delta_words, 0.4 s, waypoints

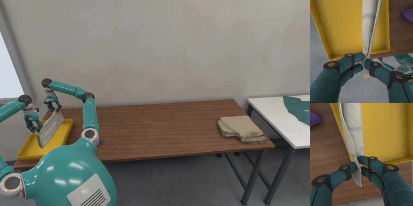R -768 857 1295, 0 100 0, -99 0 11, 0, tips 0 -14 144, 12 2 146, -12 2 146. L -794 855 1055, -1 100 1, 99 1 -11, 0, tips 0 11 144, 12 -2 146, -12 -4 146. Base. Camera 1877, 0 52 85, 100 0 0

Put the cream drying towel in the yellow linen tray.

R right 12 down 42 away 38 ccw 12t500522489i500481489m500482490 L right 62 down 42 away 38 ccw 12 open 1t500476486i500520488m500520489 B500500500
